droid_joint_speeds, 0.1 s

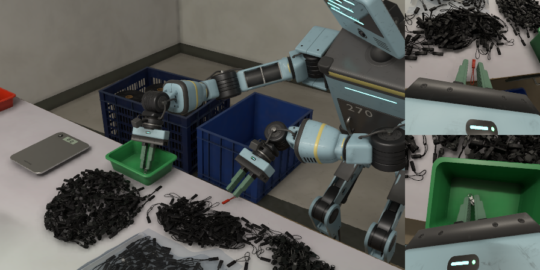R joints 100 46 -45 53 -106 72 -28, 719 -473 23, 47 21 -86, 41 -91 1, 10. L joints 117 -10 -96 69 31 -69 -97, 646 -165 37, 78 -16 -60, -20 -98 0, 21. Torso joints 277. Camera 1502 514 865, -63 -59 -51, -68 73 -1

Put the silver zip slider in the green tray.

[0.00, 0.00, 0.00, 0.00, 0.00, 0.00, 0.00, 0.93, 0.00, 0.00, 0.00, 0.00, 0.00, 0.00, 0.00, 0.81, 0.000]
